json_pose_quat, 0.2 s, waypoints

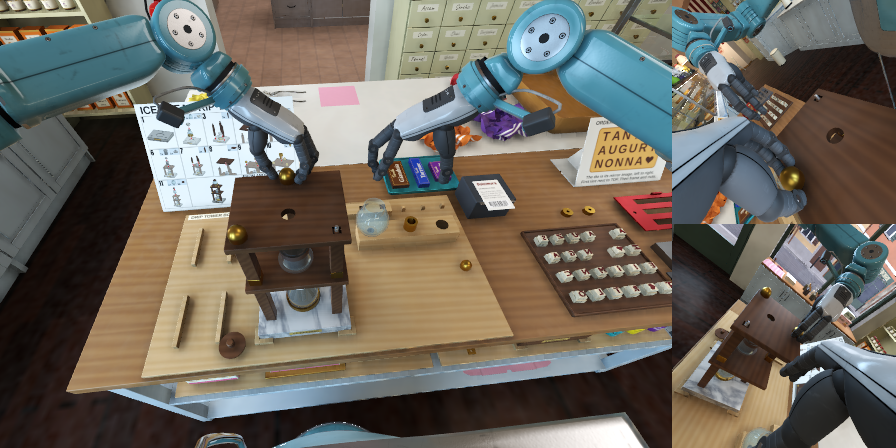R 466 -159 1123, 0 1 -100, 26 97 1, 90, tips 15 -7 124, 23 96 127, 7 100 125. L 504 39 1106, 0 -1 -100, 16 99 -1, 29, tips 15 -25 124, 24 -69 125, 6 -68 125. Base. Camera 119 -7 1439, 63 -6 -78, -10 -100 0
{"right": {"position": [0.466, -0.159, 1.123], "rotation": [0.001, -0.131, -0.991, -0.003], "gripper": 0.090, "thumb": [0.015, -0.007, 0.124], "index": [0.023, 0.096, 0.127], "middle": [0.007, 0.100, 0.125]}, "left": {"position": [0.504, 0.039, 1.106], "rotation": [0.001, 0.080, 0.997, -0.003], "gripper": 0.029, "thumb": [0.015, -0.025, 0.124], "index": [0.024, -0.069, 0.125], "middle": [0.006, -0.068, 0.125]}, "base": [0.000, 0.000, 0.000]}

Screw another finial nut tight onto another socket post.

{"right": {"position": [0.466, -0.159, 1.122], "rotation": [0.002, -0.131, -0.991, -0.002], "thumb": [0.015, -0.006, 0.124], "index": [0.024, 0.100, 0.125]}, "left": {"position": [0.502, 0.039, 1.106], "rotation": [0.001, -0.137, 0.990, -0.007], "gripper": 0.031, "middle": [0.006, -0.070, 0.125]}}
